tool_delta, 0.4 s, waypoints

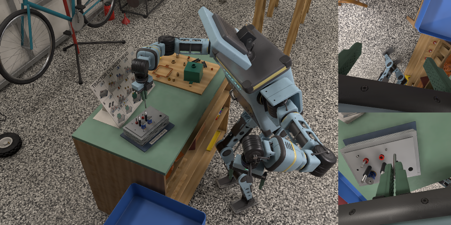R -177 1198 1331, 1 100 0, 65 -1 76, 5. L 264 1142 755, 0 100 0, -91 0 41, 110. Base. Camera 1399, -3 70 71, 100 4 0

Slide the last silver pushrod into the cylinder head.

R488459511501500500495 L500500500500500500500 B500500500
